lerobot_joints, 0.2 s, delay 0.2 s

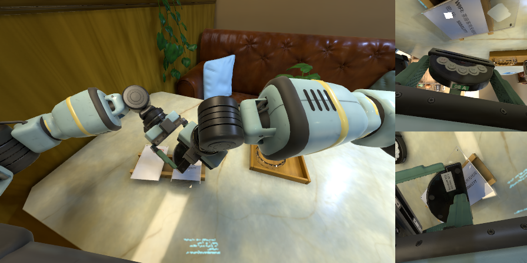R joints 132 15 -93 114 74 -73 -48, 457 57 125, 32 28 -91, -42 -82 -40, 0. L joints 109 44 -75 100 124 -71 104, 474 84 118, -31 -70 -64, 85 -50 14, 107. Torso joints 294. Base. Head 8 45. Camera 229 11 457, 70 10 -71, 14 -99 0
{"right_j1.pos": 131.9, "right_j2.pos": 15.0, "right_j3.pos": -92.9, "right_j4.pos": 114.3, "right_j5.pos": 74.5, "right_j6.pos": -73.2, "right_j7.pos": -48.2, "right_grip.pos": 0, "left_j1.pos": 108.8, "left_j2.pos": 43.9, "left_j3.pos": -75.4, "left_j4.pos": 100.1, "left_j5.pos": 124.0, "left_j6.pos": -70.8, "left_j7.pos": 104.4, "left_grip.pos": 97, "t1.pos": 293.7, "forward.pos": 0.0, "left.pos": 0.0, "turn_left.pos": 0.0, "pan.pos": 8.0, "tilt.pos": 44.8}

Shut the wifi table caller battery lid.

{"right_j1.pos": 132.0, "right_j2.pos": 16.4, "right_j3.pos": -92.4, "right_j4.pos": 116.4, "right_j5.pos": 73.5, "right_j6.pos": -72.6, "right_j7.pos": -47.5, "right_grip.pos": 0, "left_j1.pos": 108.6, "left_j2.pos": 43.4, "left_j3.pos": -75.8, "left_j4.pos": 100.7, "left_j5.pos": 123.6, "left_j6.pos": -70.0, "left_j7.pos": 104.9, "left_grip.pos": 88, "t1.pos": 294.0, "forward.pos": 0.1, "left.pos": -0.1, "turn_left.pos": 0.0, "pan.pos": 8.0, "tilt.pos": 44.8}
